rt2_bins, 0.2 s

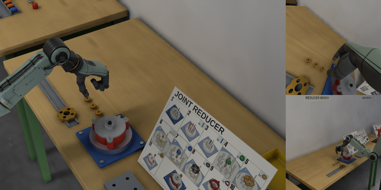R 498 377 949, 0 0 -100, 76 65 0, 27, tips 20 25 149, 19 88 150, 8 53 89, -13 48 80. Base. Camera 845 -795 1975, -11 75 -66, 99 14 0

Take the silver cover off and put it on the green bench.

0 153 91 129 128 128 128 196 128 128 128 128 128 128 128 128 128 128 128 128 128 128 128
